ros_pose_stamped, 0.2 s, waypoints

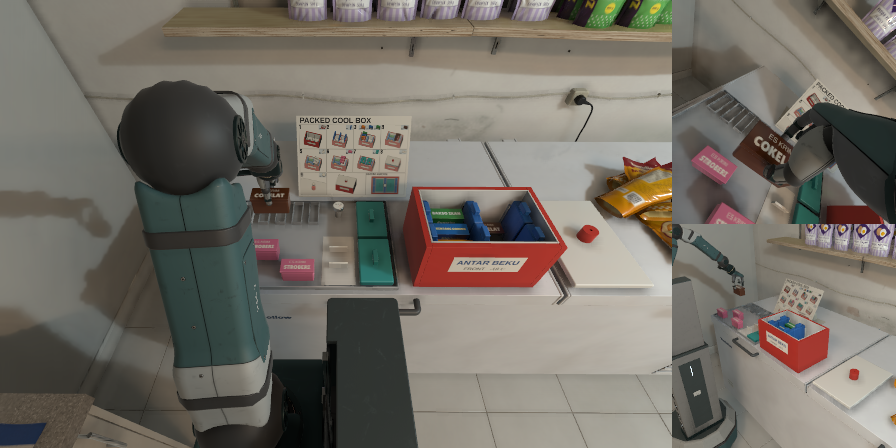R 117 -540 282, 5 1 -100, 0 -100 -1, 27, tips 16 18 124, 16 75 126, 6 45 62. Base. Head -90 48. Camera -59 94 865, 0 -67 -74, -100 0 0
pose: {position: {x: 0.1167, y: -0.5398, z: 0.2821}, orientation: {x: -1.000, y: 0.000, z: -0.026, w: 0.007}}
gripper: {position: 0.0271}
thumb: {thumb_x: 0.0157, thumb_y: 0.0177, thumb_z: 0.1242}
index: {index_x: 0.0163, index_y: 0.0746, index_z: 0.1257}
middle: {middle_x: 0.0064, middle_y: 0.0450, middle_z: 0.0623}
base: {forward: 0.0000, left: 0.0000, turn_left: 0.000}
head: {pan: -1.570, tilt: 0.839}

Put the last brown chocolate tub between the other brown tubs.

pose: {position: {x: 0.1165, y: -0.5397, z: 0.2826}, orientation: {x: -1.000, y: 0.001, z: -0.026, w: 0.007}}
gripper: {position: 0.0117}
thumb: {thumb_x: 0.0182, thumb_y: 0.0388, thumb_z: 0.1193}
index: {index_x: 0.0182, index_y: 0.0522, index_z: 0.1204}
middle: {middle_x: 0.0064, middle_y: 0.0450, middle_z: 0.0622}
base: {forward: -0.0429, left: 0.0000, turn_left: -0.001}
